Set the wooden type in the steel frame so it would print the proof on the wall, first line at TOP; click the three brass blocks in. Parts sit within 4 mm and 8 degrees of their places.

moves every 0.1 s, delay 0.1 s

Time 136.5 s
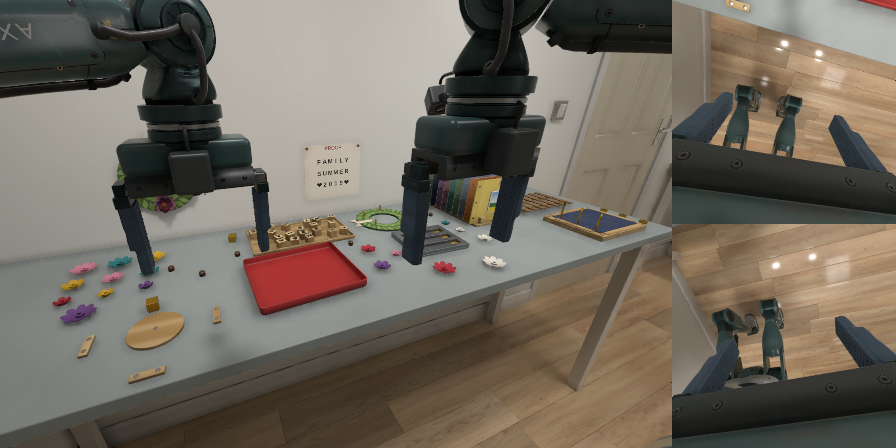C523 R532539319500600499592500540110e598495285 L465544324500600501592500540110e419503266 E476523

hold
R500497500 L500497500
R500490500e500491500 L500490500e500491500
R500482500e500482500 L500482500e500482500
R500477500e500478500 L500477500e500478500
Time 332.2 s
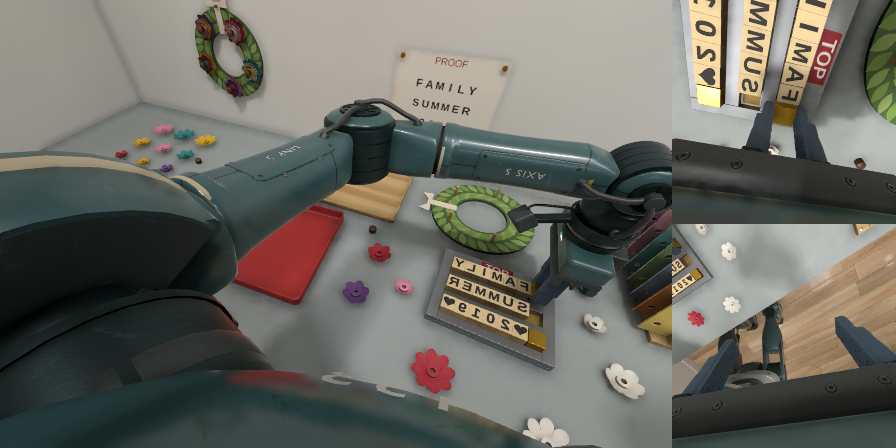C545 R597530237499600499574500432110e593486163 L580603311501600499545500589023e506551333 E542546

L500503500
hold
hold
hold
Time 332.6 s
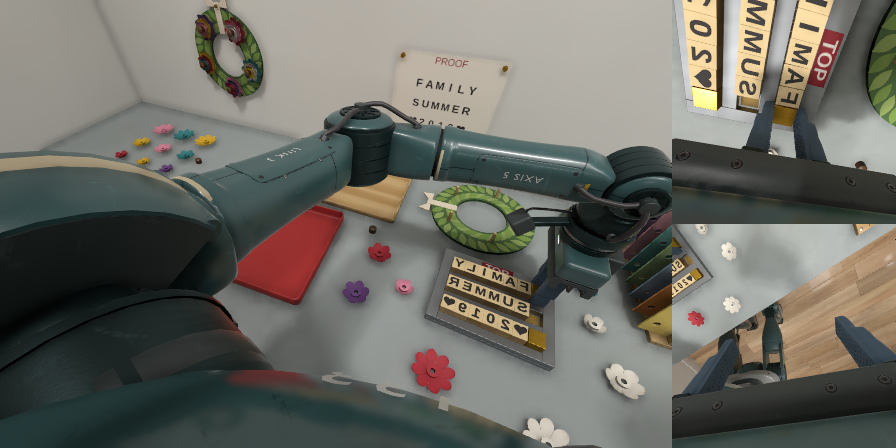C545 R597530237499600499574500432110e593486163 L580604311501600500545500589023e506552333 E542546

L500503500
L500506500
L500509500
L500513500
L499516500
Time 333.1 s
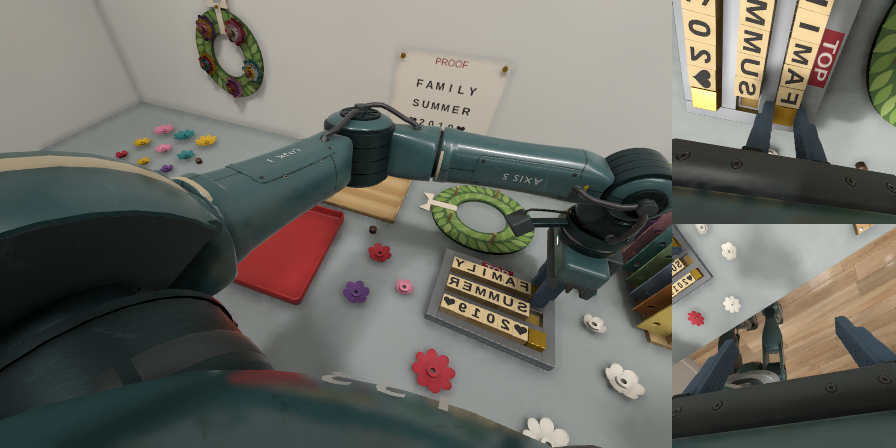C545 R597530237499600500574500432110e593487163 L580605312502600500545499589023e507552333 E542546

L499518499
hold
hold
hold
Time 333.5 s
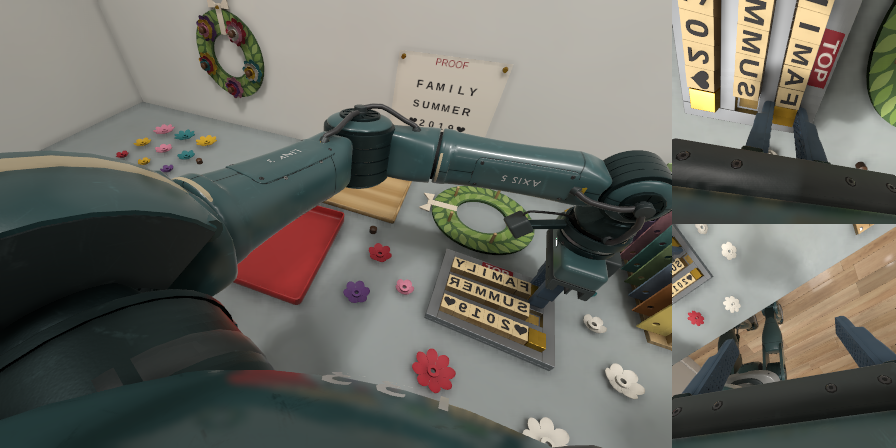C545 R598530237499600500574500432110e593487163 L580605312502600500545499589023e507552334 E542546

L499510499
L499505499
L499501499
L500499499
L500498499
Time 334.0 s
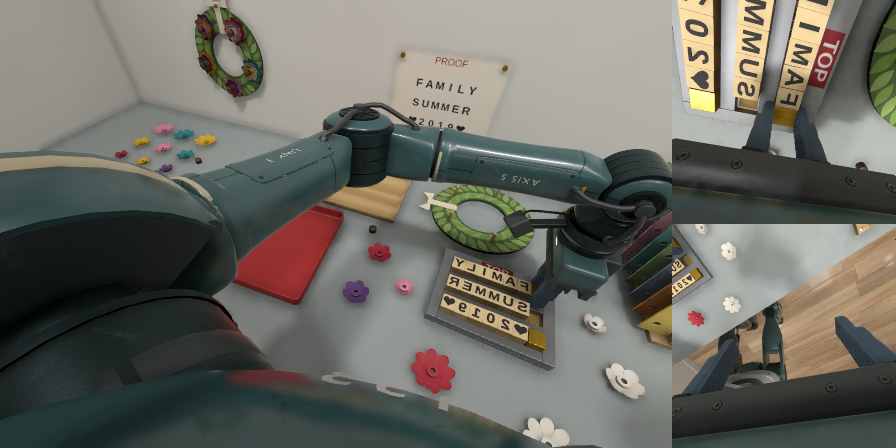C546 R597530237499600499574500432110e593486163 L580605311502600500545499589023e506552333 E542546

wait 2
L500498499499500501510
L500498499499500501507
hold
L499501501
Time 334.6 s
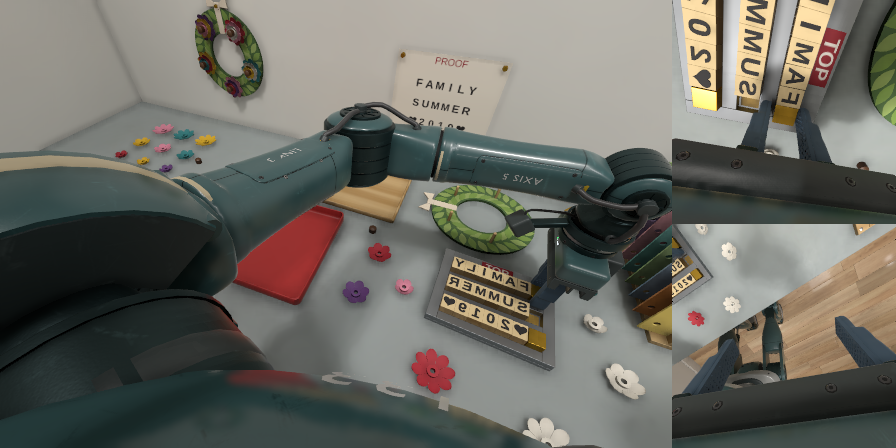C545 R597530237499600499574500432110e593486163 L580605311501600499545500589030e507552333 E542546

hold
hold
hold
L500491500
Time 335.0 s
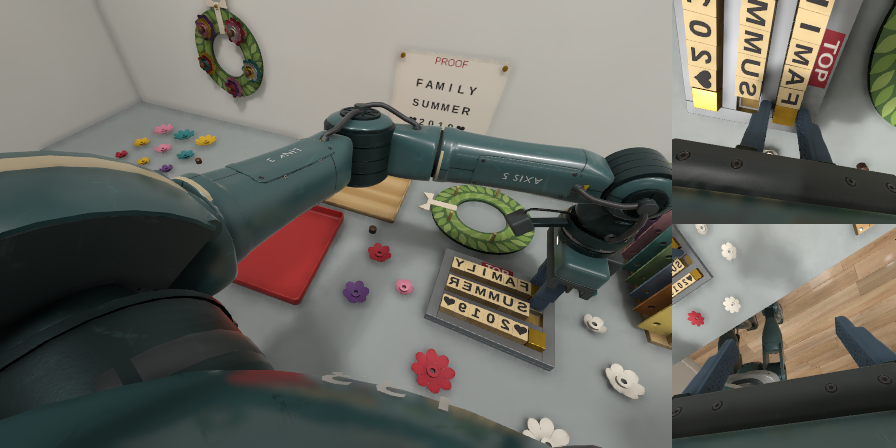C545 R597530237499600499574500432110e593486163 L580605311501600499545500589030e506552333 E542546

L500480500
L501464500
L501454501500502500500
L502464504500511500500
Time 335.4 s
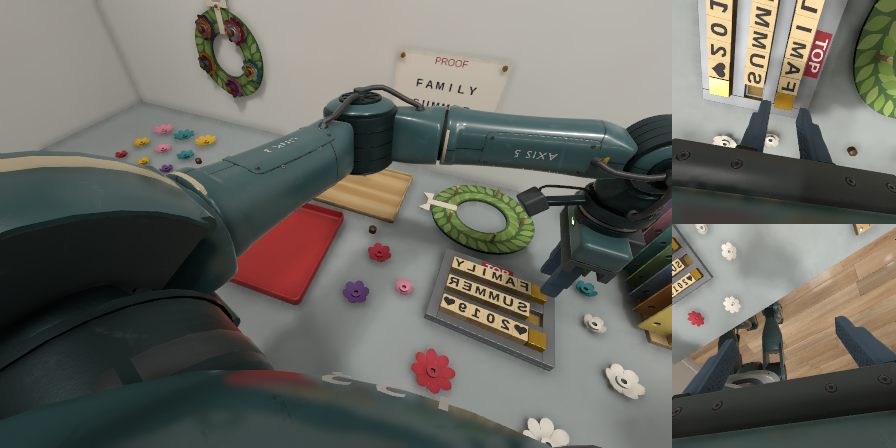C545 R597530237499600499574500432110e593486163 L580590312501600499546500589030e507545334 E542546

L504482508500521500503
L506494513500532500500
L507498517500541499500
L508500519500545499500
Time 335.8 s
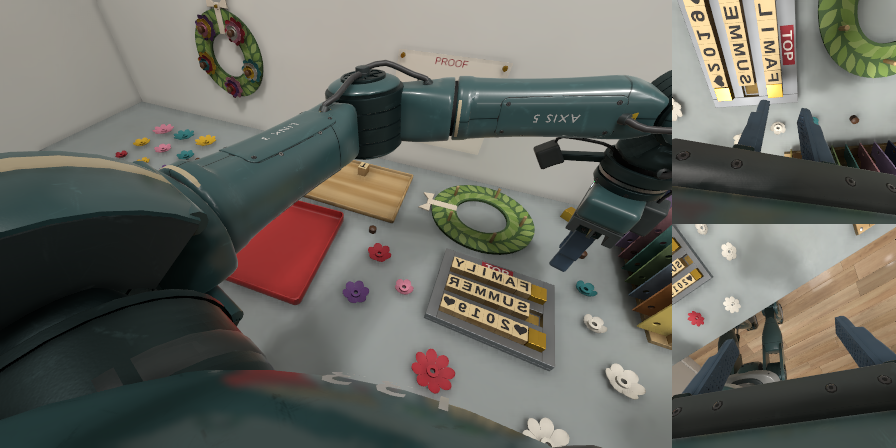C545 R597530237499600499574500432110e593486163 L582585317501600499581500559033e508541333 E542546

L508501519500546500500
L508501518500546500500
L508500518500546499500
L508500519501546499500
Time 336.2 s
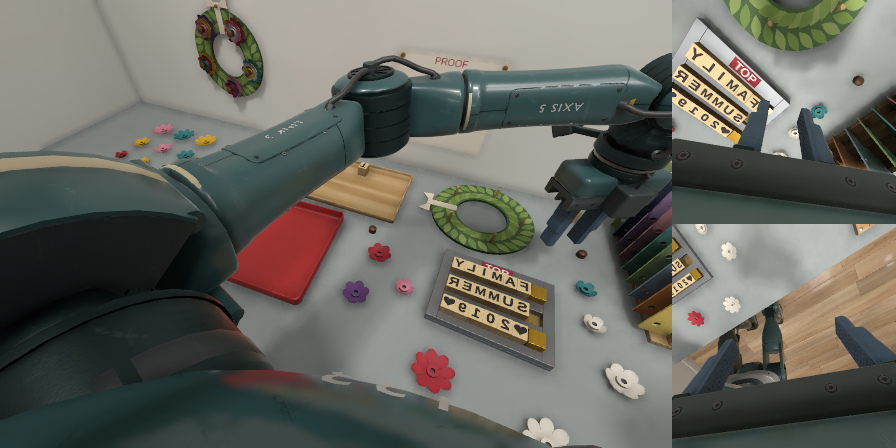C545 R597530237499600499574500432110e593486163 L586586325501600499600499492033e510540331 E542546

L508500519501546499500
L508500517500543499500
L507500515500537500500
L505500510500526500500
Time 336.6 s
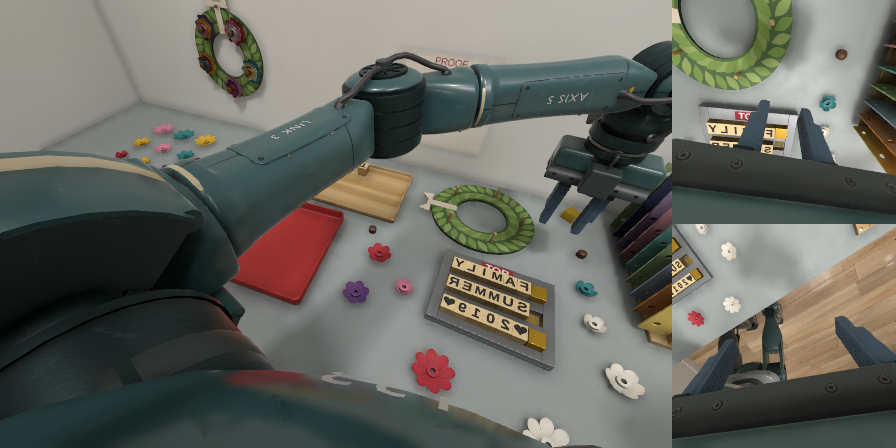C545 R597530237499600499574500432110e593486163 L589586333501600499575498434033e514538328 E542546

L502500505500514500500
L500500502501506499500
hold
hold
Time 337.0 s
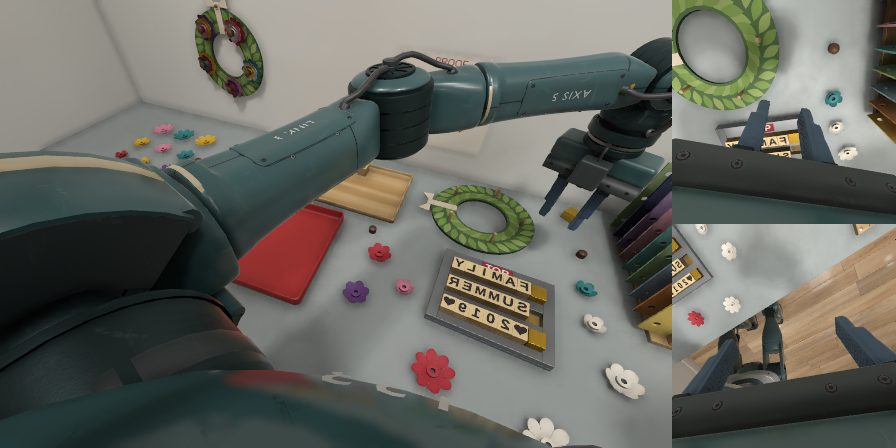C545 R597530237499600499574500432110e593486163 L590585334502600499566498425033e514538328 E542546

hold
L500500501 B500500499
L498500502500499501500 B500500498
L497500503 B500500497
L496500503500499500500 B500499496
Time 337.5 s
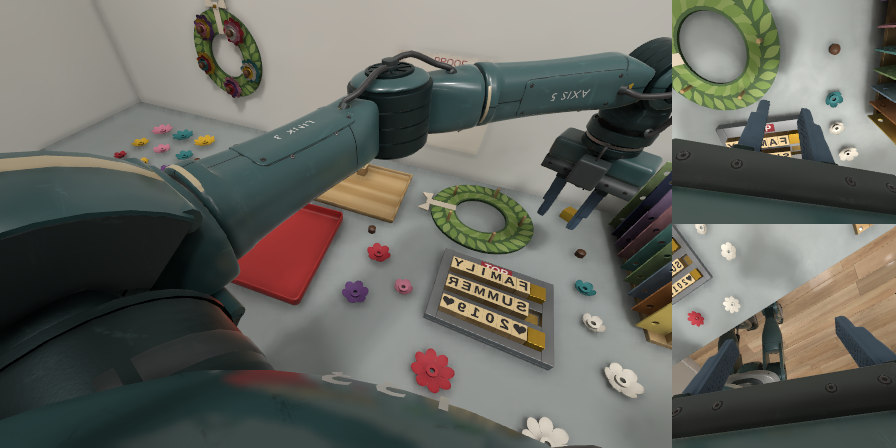C545 R597530237499600499574500432110e593486163 L589586335501600500566499425033e514538328 E542546

L495500504 B500499494
L494500505500499500500 B500498493
L492500507500498500500 B500498492
L491500507500498500500 B500498491
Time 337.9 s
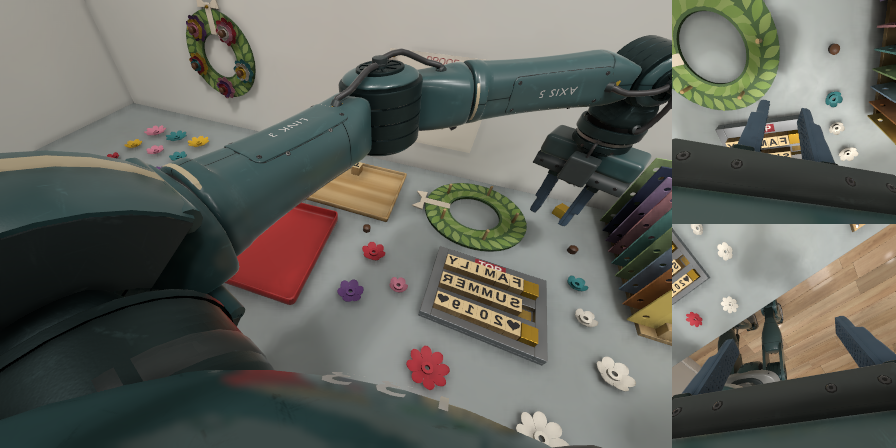C545 R597530237499600499574500432110e593487163 L586585338501600500568499427033e511538331 E542546

L490500508500498500500 B499498489
L489500509500497500500 B499498488
L488500509500497500500 B500498487
L487501510499497500500 B500498486
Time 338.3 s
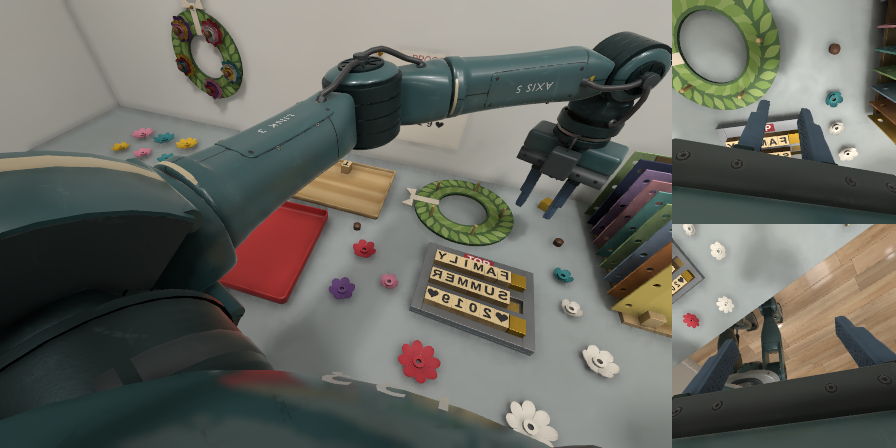C545 R597530237499600499574500432110e593487163 L582585341502600500571499429033e506538335 E542546

L485501511499497500500 B500497485
L484500511500497500500 B500497484
L484499511500497500500 B500497483
L483500512500497500500 B500496482
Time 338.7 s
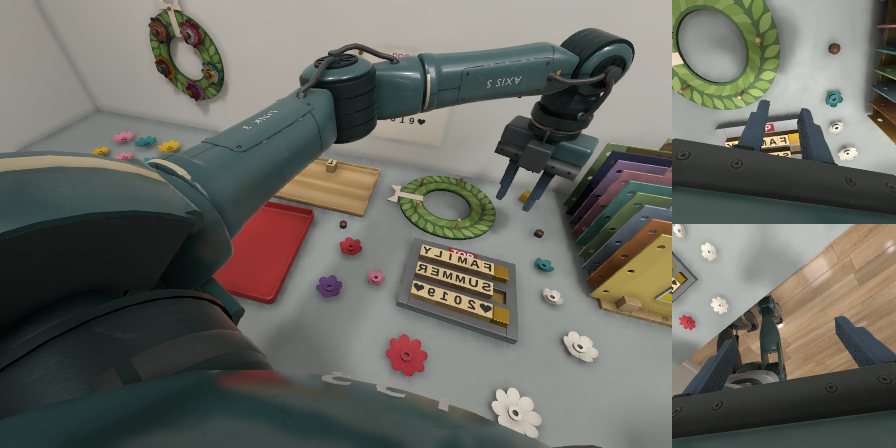C545 R597530237499600499574500432110e593487163 L575586346502600499574498433033e499539339 E542546

L481500513500496500500 B500496482
L480500513500496500500 B499496481
L479500513500496500500 B499496480
L479500513500496501500 B500496479
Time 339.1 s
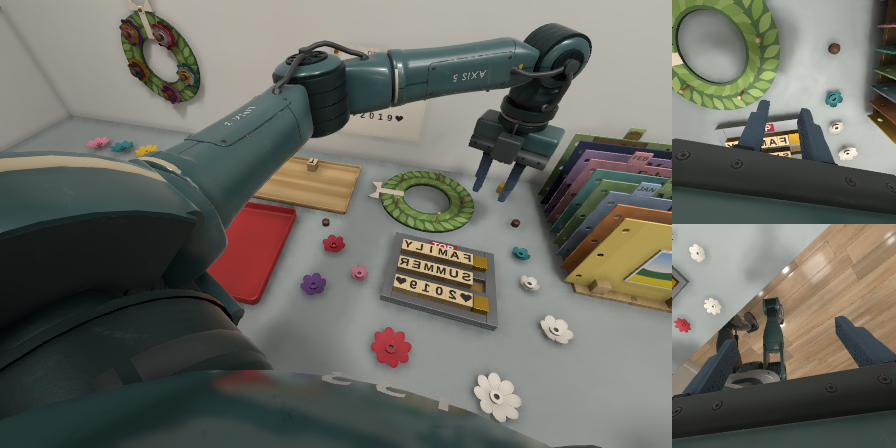C545 R597530237499600499574500432110e593487163 L566586352502600499578498437033e490540344 E542546

L479500513500496501500 B500496479
L477500513500495500500 B500496478
L475499513500495500500 B500496477
L476500512500496500500 B499496477
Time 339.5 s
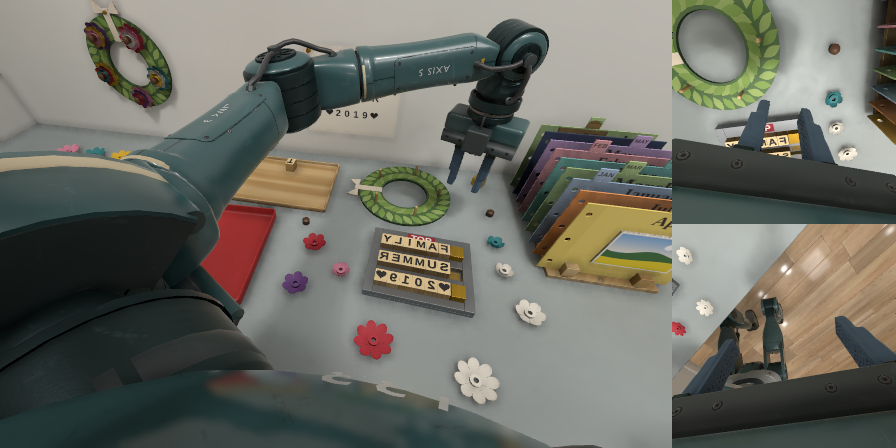C545 R597530237499600499574500432110e593487163 L556585358502600500582498443033e481540347 E542546

L476501512500496500500 B499495477
L474500512500495500500 B500495476
L474500511500495500500 B500495476
L473500511500495501500 B500496476
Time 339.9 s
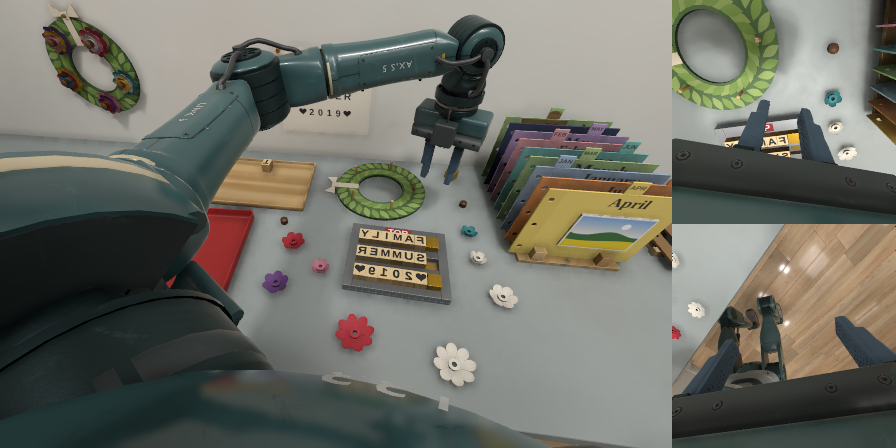C546 R597530237499600499574500432110e593487163 L544586363502600500586498449033e469540349 E542546

L473500511500495501500 B499496476
L473500511500495500500 B499495476
L472500510500496500500 B500495476
L473500509500496500500 B500495476
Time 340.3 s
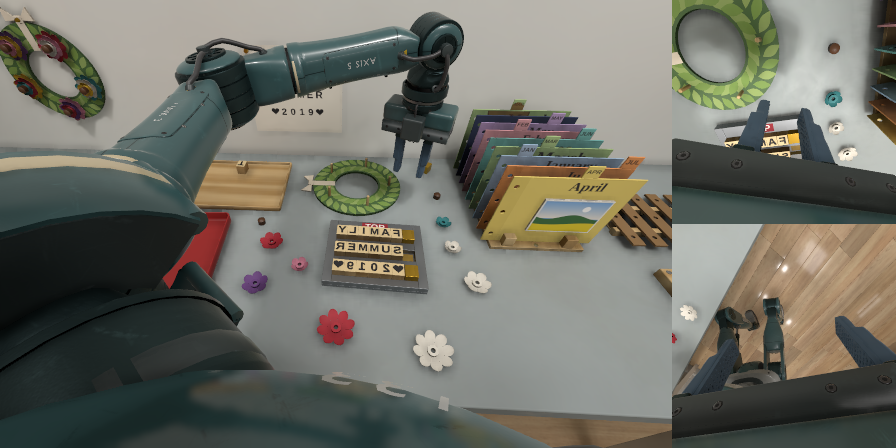C545 R597530237499600500574500432110e593487163 L532585368502600500590499455033e459541349 E542546

L473500509500495500500 B500496476
L473500508500495500500 B499496476
L473500507500495500500 B499495476
L474500506500496500500 B500495477
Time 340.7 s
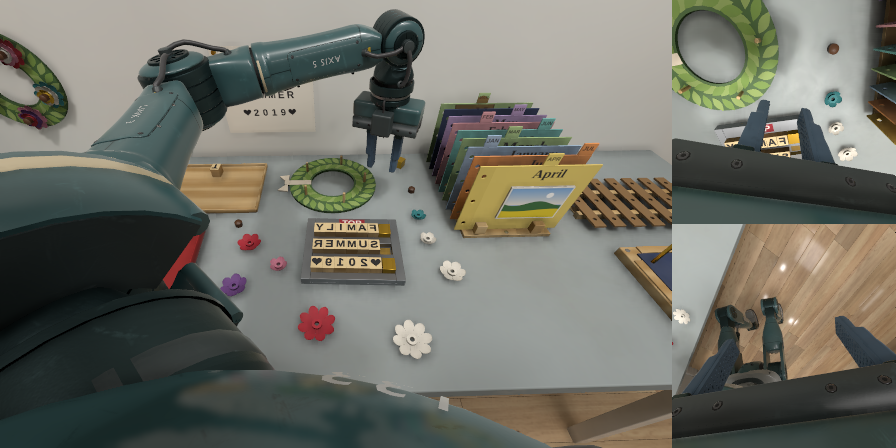C546 R597530237499600499574500432110e593487163 L520586372502600500593498462033e448541348 E542546

L474500506499496500500 B500496477
L474500506499495501500 B500496478
L474500505500495501500 B500496479
L476500505500496500500 B499496479
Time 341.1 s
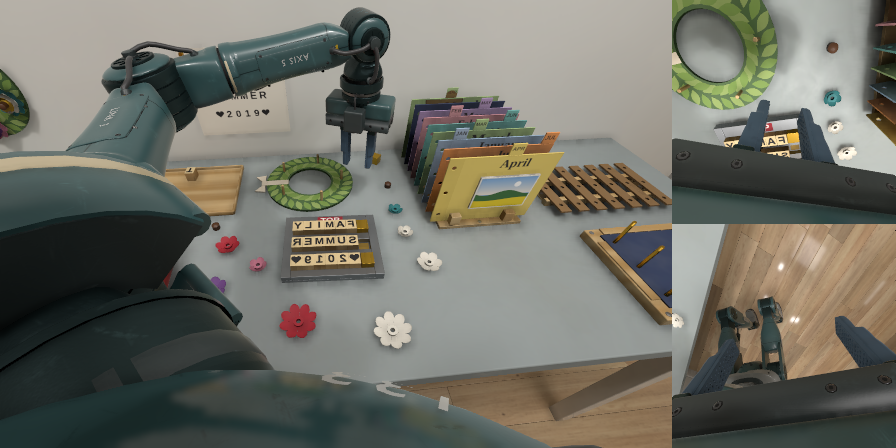C545 R597530237499600499574500432110e593487163 L509585375501600500595499469033e438541346 E542546

L476500505500496500500 B499496479
L477500503500496500500 B500496480
L478500503500497500500 B500496481
L479500503500497500500 B500497482
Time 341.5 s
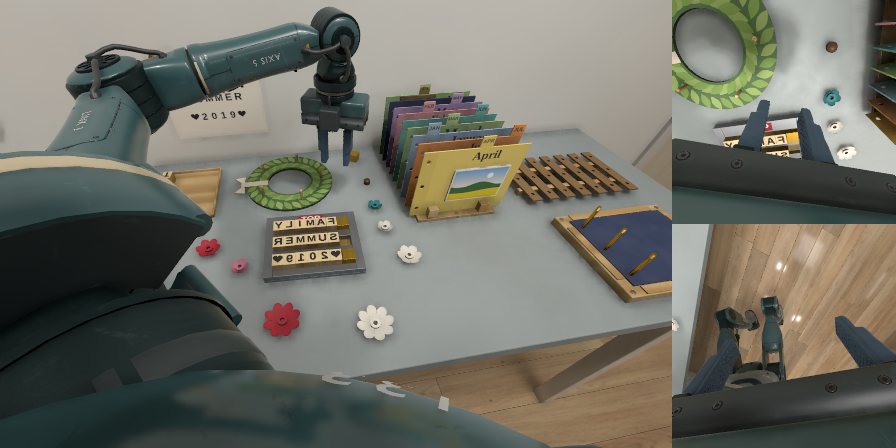C546 R597530237499600499574500432110e593487163 L498586377502600500597498474033e430541343 E542546

L480499502500497500500 B500497483
L481500502500497500500 B500497484
L482500502500497500500 B500497485
L483500501500497500500 B499497486
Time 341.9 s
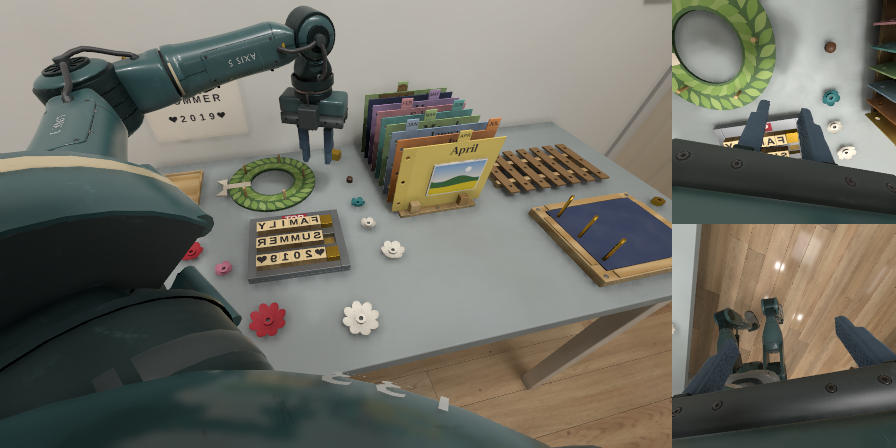C545 R597530237499600499574500432110e593487163 L490585378502600500598498479033e423541340 E542546

L485500501500497501500 B499497487
L486500501500497501500 B500498488
L487500501500498500500 B500498490
L489501500500498500500 B500498491
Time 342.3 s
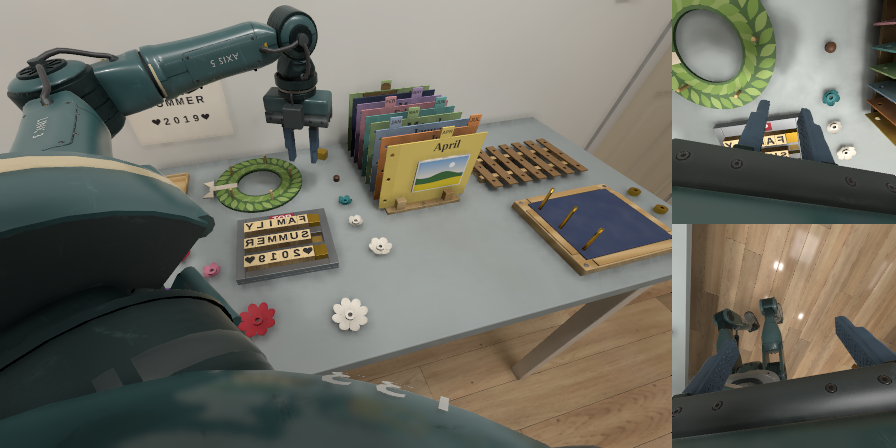C546 R597530237499600499574500432110e593487163 L483586378501600500599499483033e419540337 E542546

L490500500 B500498491
L492500500500499500500 B500499492
L493500500 B500499494
L494500500500499500500 B500499496
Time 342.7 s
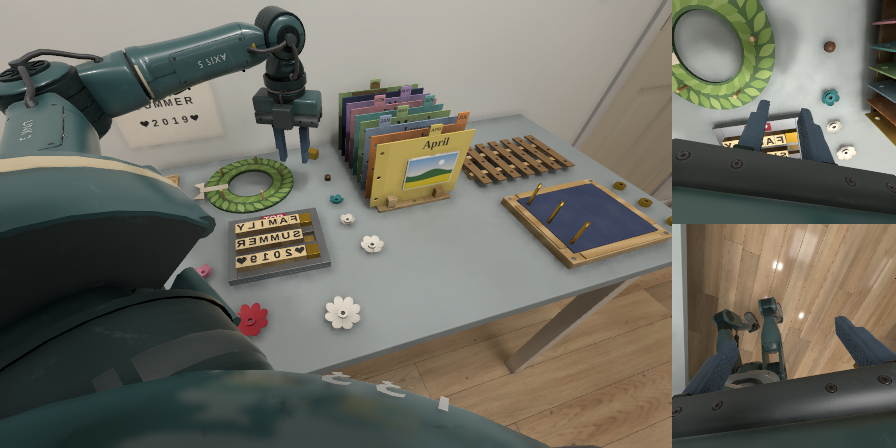C545 R597530237499600499574500432110e593487163 L479586378501600500599499485033e416540335 E542546

L496500500 B500499497
hold
L499500500 B500500499
hold
hold
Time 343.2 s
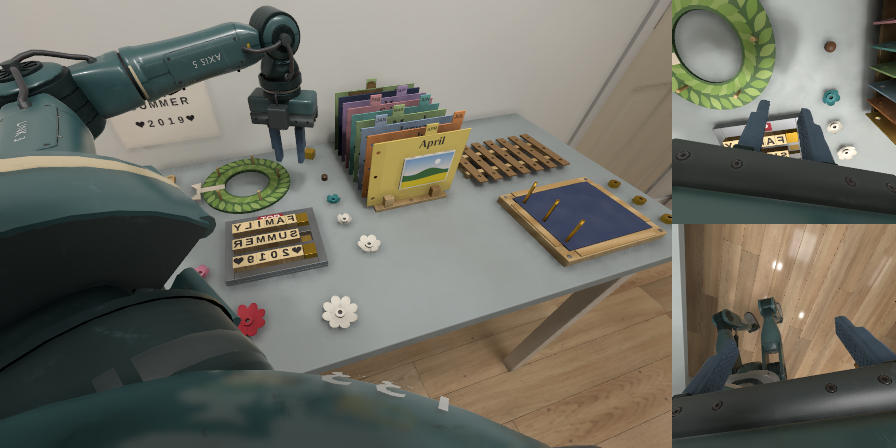C545 R597530237499600499574500432110e593486163 L478586378501600501599499485033e416540335 E542546

L501502504501501500500
L501504511503502499500
L503507524508504497500
L504508538513507496500
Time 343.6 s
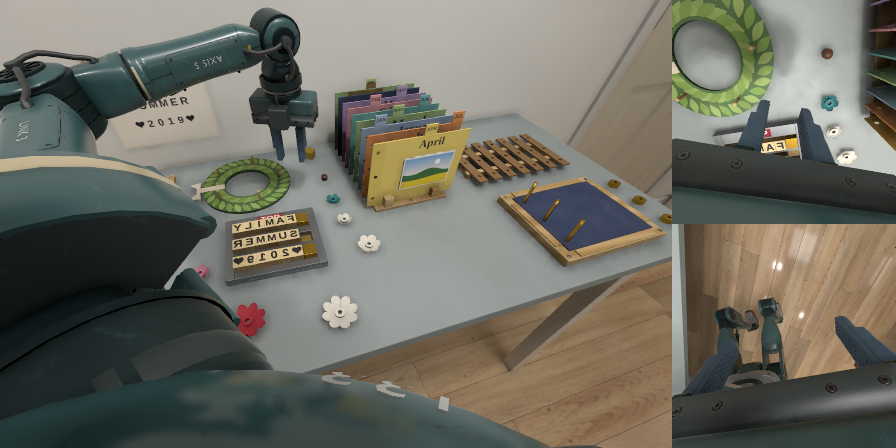C545 R597530237499600499574500432110e593487163 L479587384504600507598498482033e416540335 E542546

L506507547516509496500
L506506550517510496500
L506514549517509496500
L505523543515508497500
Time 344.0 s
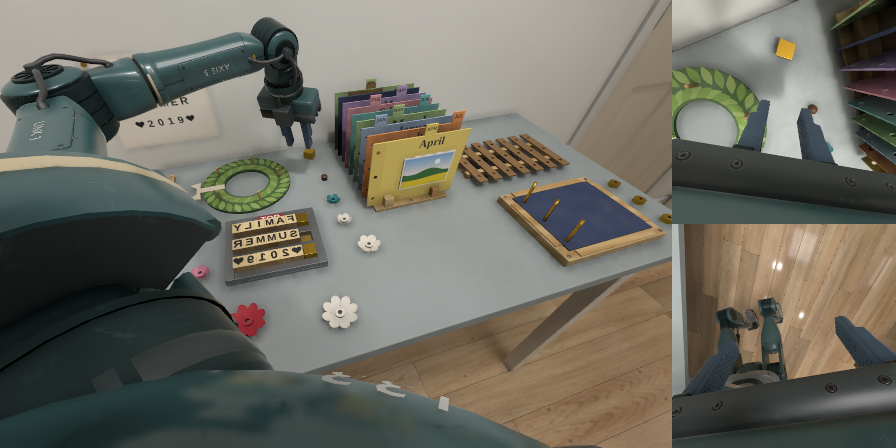C545 R597530237499600499574500432110e593487163 L482592405512595529595498468033e419542337 E542546

L503523529511506498500
L502517516506503499500
L501508506503501499500
L500502501
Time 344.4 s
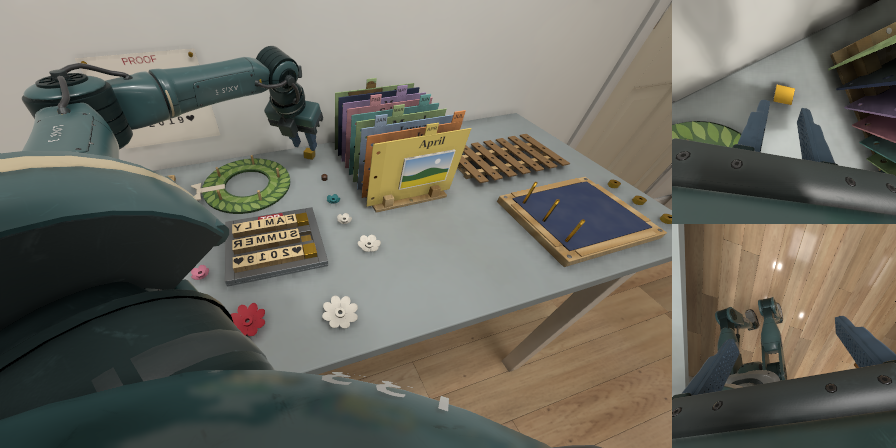C545 R597530237499600499574500432110e593486163 L483599413516591538593500462033e421544338 E542546

hold
hold
L503502509
L505505517
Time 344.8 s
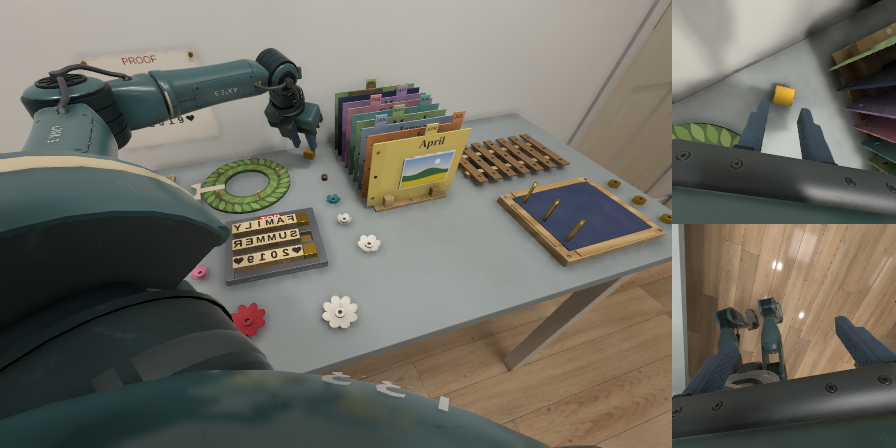C545 R597530237499600499574500432110e593487163 L483599415516591539593500462033e422545339 E542546

L505510513
L502513506
L500512502
L500510500
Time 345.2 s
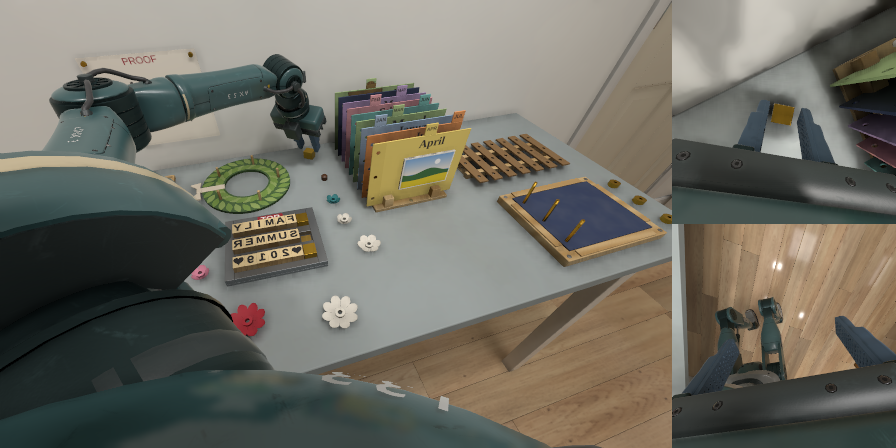C545 R597530237499600499574500432110e593487163 L484604419516591538593500462033e426546341 E542546

L501507500
L500504500500500500467
hold
hold
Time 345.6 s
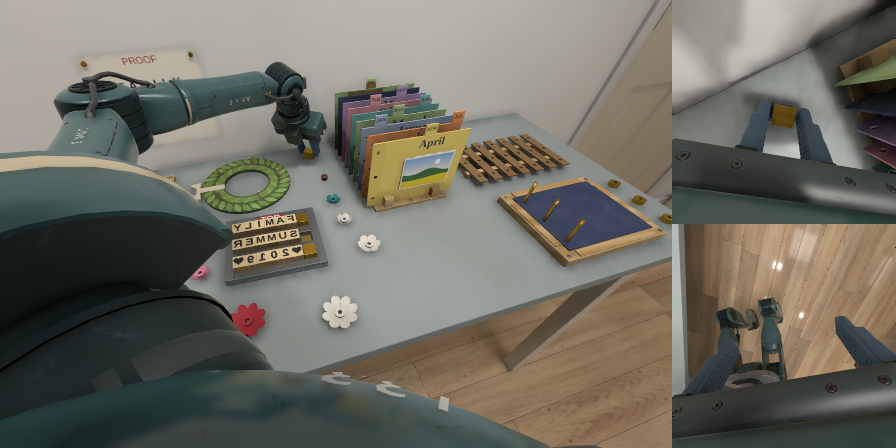C545 R597530237499600499574500432110e593486163 L484606419516591538593500462024e426547341 E542546

L500500500
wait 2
L499499498
L498497495
L495497490
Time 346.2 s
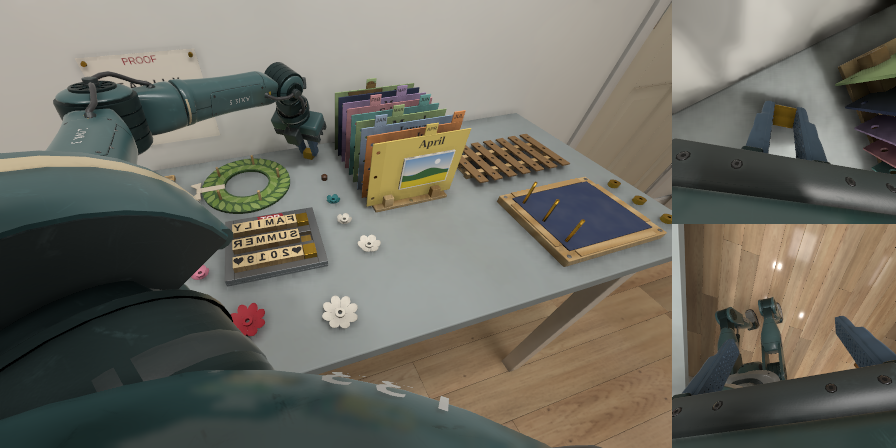C546 R597530237499600499574500432110e593486163 L484606418516591538593500462023e425547340 E542546

L492499485
L493501486
L495502491500499500510
L498502496500500500509
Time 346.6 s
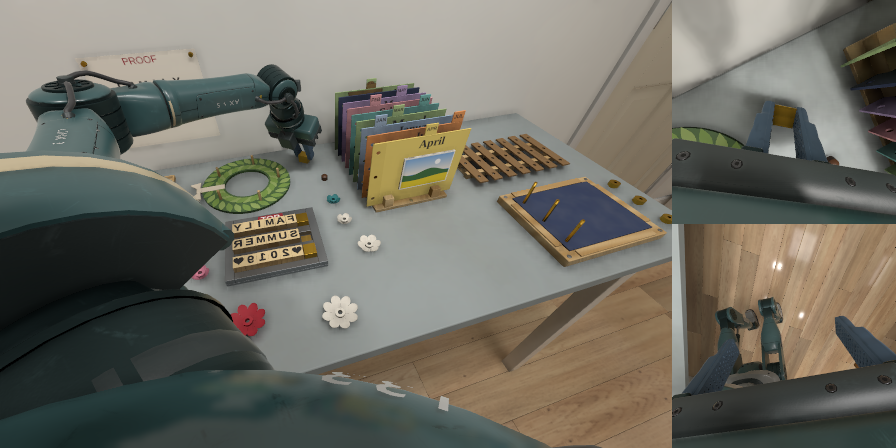C545 R597530237499600499574500432110e593487163 L481606412516591539593500463025e420545337 E542546

hold
hold
hold
hold
L500500500491499504500
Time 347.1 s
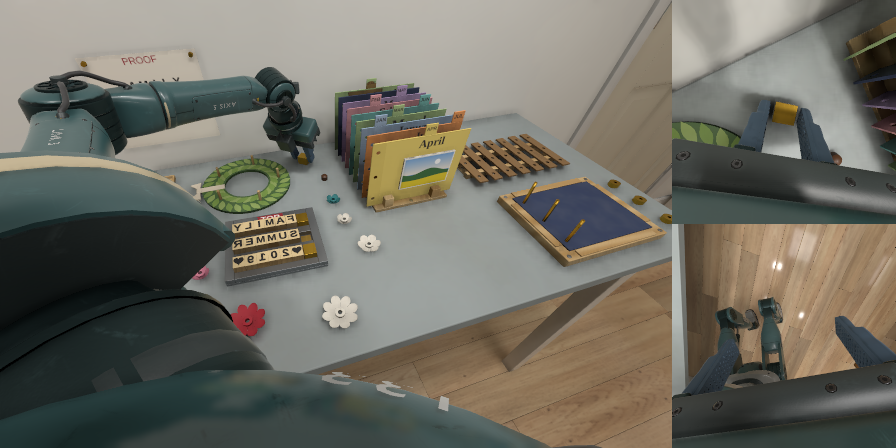C545 R597530237499600499574500432110e593486163 L481606412516591538593500463032e419545337 E542546

L499501499482499507500
L500501499479500508500
L500500499479501509500
L500499498483500507500e537497514
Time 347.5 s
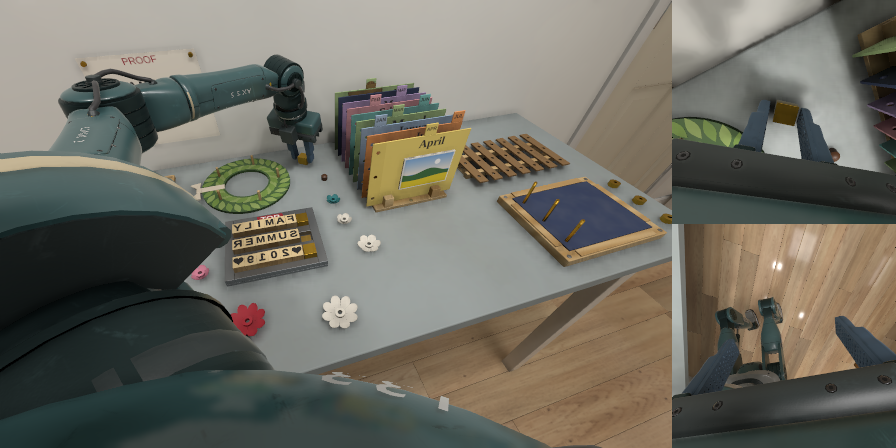C545 R597530237499600499574500432110e593486163 L481607412506599514593500463032e435547344 E542546

L500500498490500504500
L499499500496500502500
hold
hold
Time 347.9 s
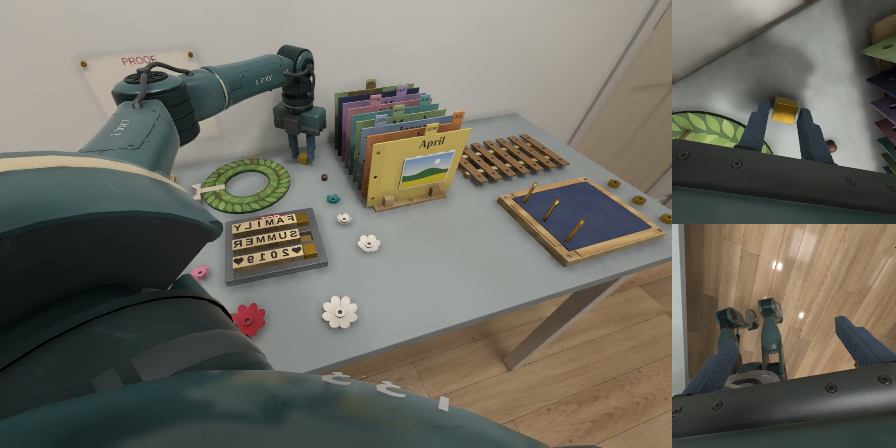C545 R597530237499600499574500432110e593487163 L481606411500600500593500463032e441546347 E542546

hold
L500501501
L501502502500500499468
hold
hold
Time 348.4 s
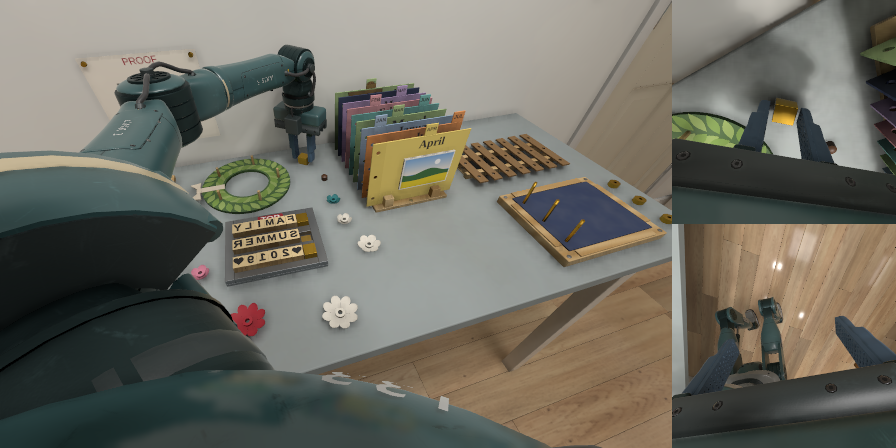C545 R597530237499600499574500432110e593487163 L481607412501600500593499463025e441546347 E542546

hold
hold
hold
L500491500
L500480500
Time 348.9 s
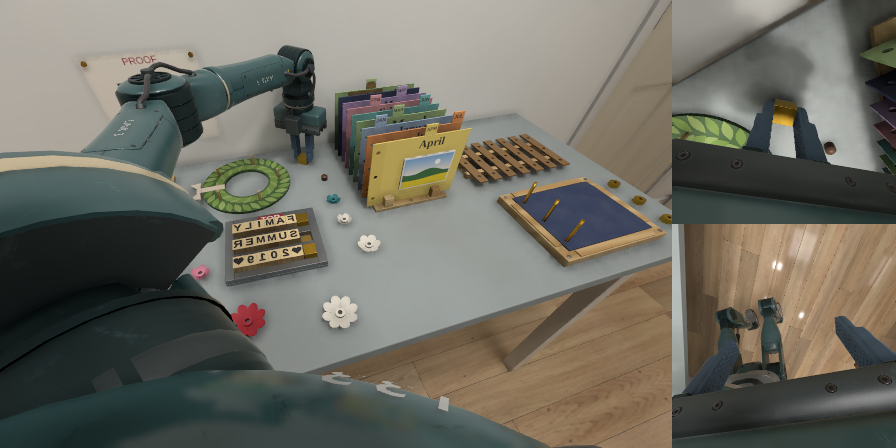C545 R597530237499600499574500432110e593487163 L481607412501600500593499463023e441546347 E542546

L500465499500499500500
L501456497500497500500
L502466487500488500500
L502484476500477501500
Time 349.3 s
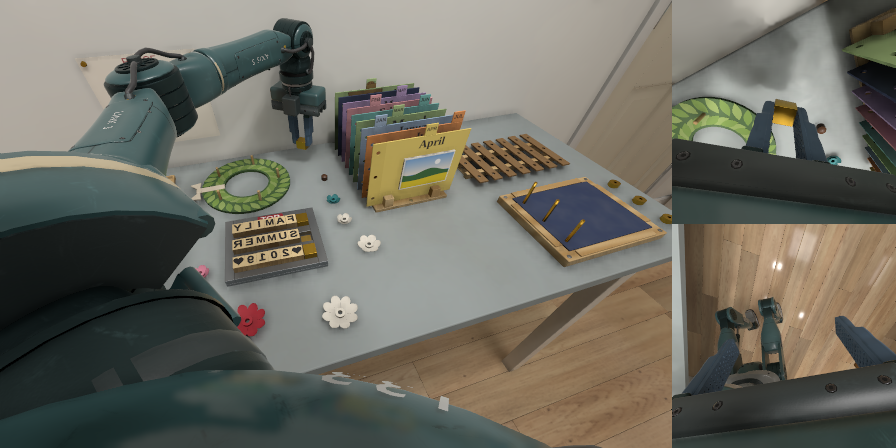C545 R597530237499600499574500432110e593487163 L481591410501600501594499467023e438541346 E542546

L503495465500466500500
L504499455499458500500
L505500450499454500500
L505500450499453500500
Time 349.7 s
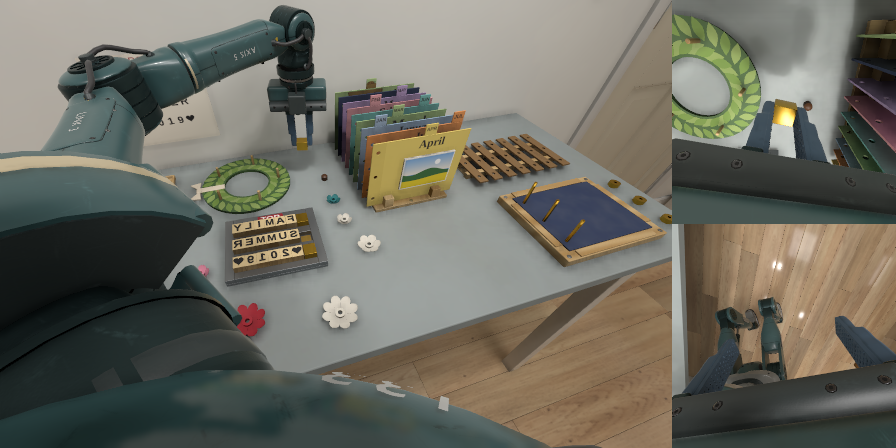C545 R597530237499600499574500432110e593487163 L483589393500600501598499521023e425541341 E542546

L505501449499452500500
L505500448500451499500
L505500448500451499500
L505501448499451500500
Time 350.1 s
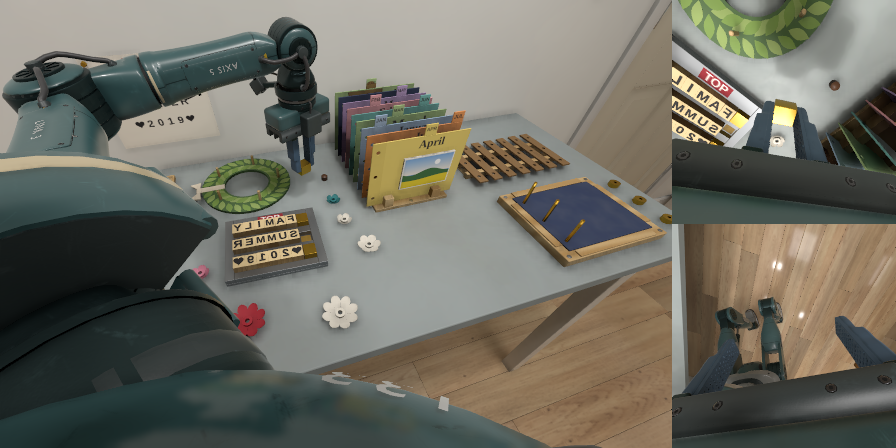C545 R597530237499600499574500432110e593486163 L485589371501600502558498582023e416541335 E542546

L506505449499452500500
L505512451499454500500
L504515461499462499500
L502513476499476500500
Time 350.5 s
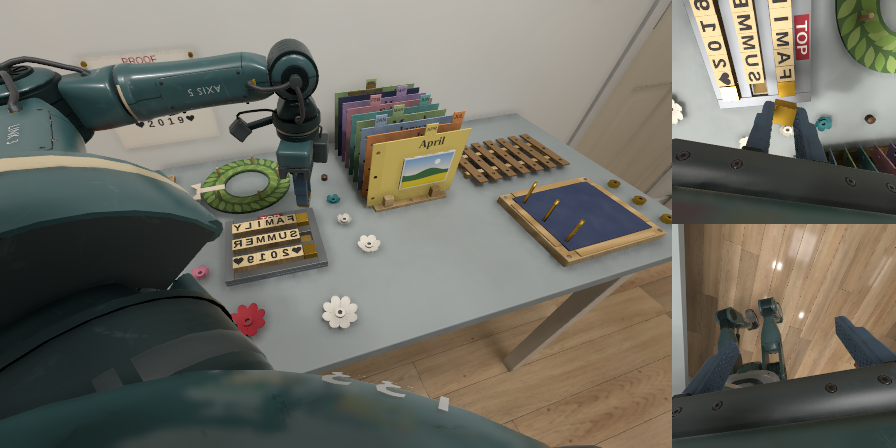C545 R597530237499600499574500432110e593486163 L487592349500600501492499600023e412541332 E542546

L502508488500489500500
L501503496500496500500
L500500499
hold
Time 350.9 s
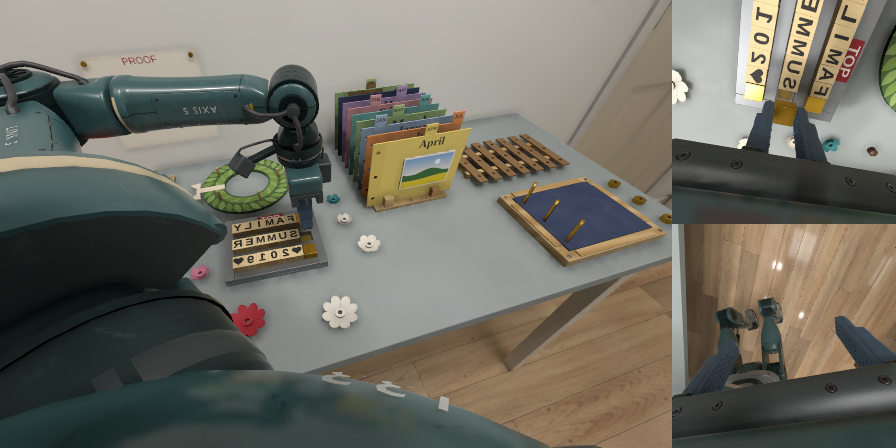C545 R597530237499600499574500432110e593487163 L487595344501600501476499597023e412541332 E542546

hold
L500507501
L500514502500500499500
L500515501
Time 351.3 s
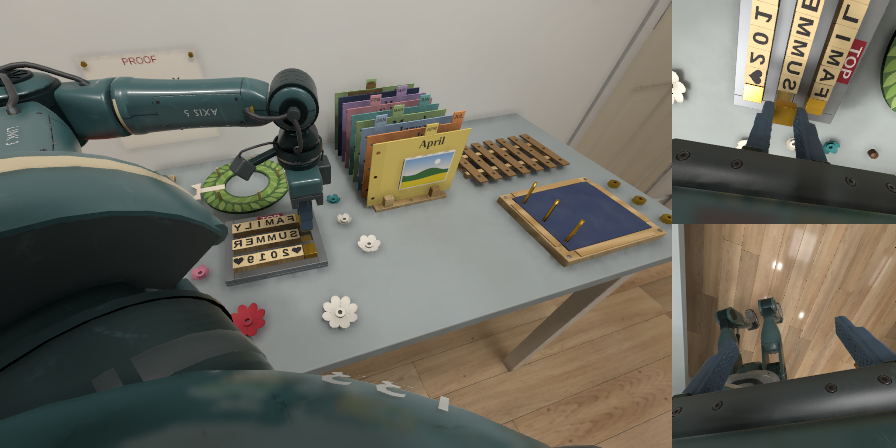C545 R597530237499600499574500432110e593487163 L487598345501600500476500597023e412541332 E542546

L500512500
L499508500
L499506500
L499505500
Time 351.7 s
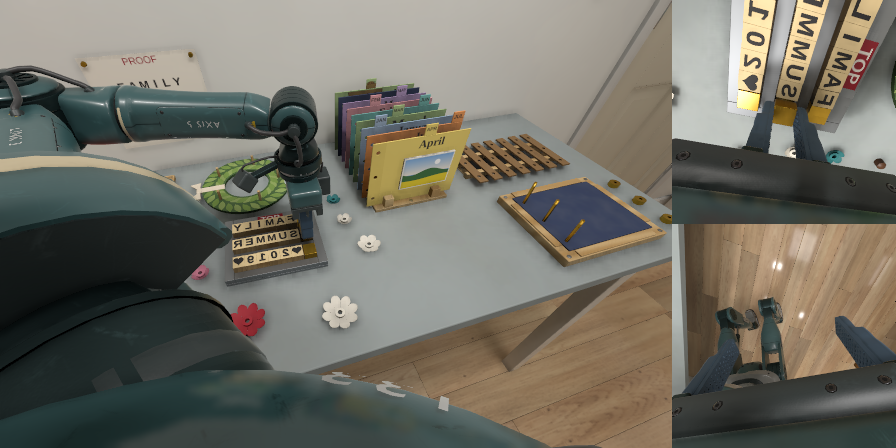C545 R597530237499600499574500432110e593487163 L487603345501600501476500597023e412542332 E542546

L499505500
L500505500
L500505500
hold
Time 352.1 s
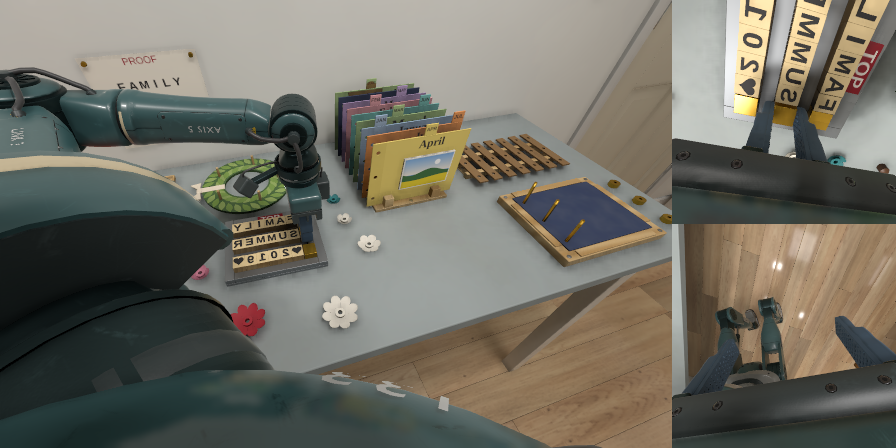C545 R597530237499600499574500432110e593487163 L487605345501600500476500597023e412542332 E542546

hold
hold
L500503500
L500506500
L500510500
